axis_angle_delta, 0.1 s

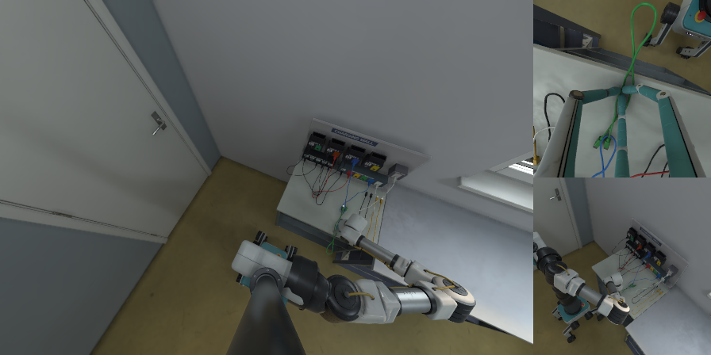R 379 -317 773, 7 -2 -100, 24 97 -1, 6, tips 0 -10 201, 9 2 200, -7 4 200. Base. Camera 32 15 1942, 38 18 -91, 41 -91 -1

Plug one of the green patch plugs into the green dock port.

position: 0.0 4.4 -0.5; rotation: 0.05 0.02 -1.00 11.5; gripper: 0.9; thumb: 0.0 0.2 0.0; index: 0.4 0.6 0.2; middle: 0.0 0.0 0.0
base: 0.0 0.0 0.0
